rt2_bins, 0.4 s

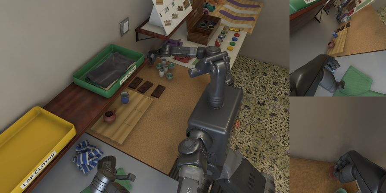R 640 -495 47, 22 -2 -98, 87 -44 21, 4, tips 16 39 123, 21 56 124, 4 60 126, -12 54 122, -28 56 109. L 349 392 124, 6 -8 -99, -56 82 -10, 46, tips 15 -16 124, 21 -77 125, 4 -78 125, -13 -78 122, -28 -80 109. Base. Camera 13 690 1047, 35 -60 -72, -87 -49 0

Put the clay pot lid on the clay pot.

0 124 140 135 129 128 133 255 128 127 128 128 129 128 128 127 127 128 128 128 128 128 128 128 128 128 128 128 128 132 128 128 128 128 128 128 128 128 128 128 128 128 128 128 128 128 128 128
